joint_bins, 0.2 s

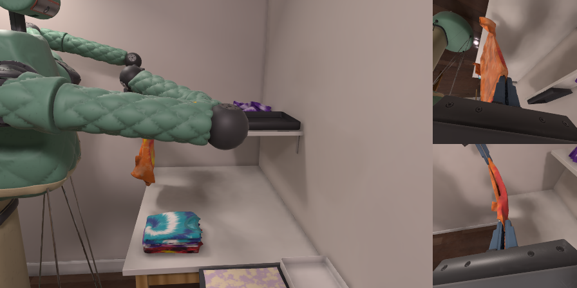R joints 82 9 -82 135 -130 65 43, 391 298 1263, 15 77 -61, 99 -10 13, 4. L joints 55 127 -63 131 132 -55 -90, 395 590 1263, 32 -43 -85, 95 15 28, 3. Torso joints 824. Base. Camera 442 -1033 1472, 18 94 -27, 98 -19 2

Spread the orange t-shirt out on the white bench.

122 121 122 135 114 137 138 14 134 138 113 135 127 132 118 1 128 128 128 128
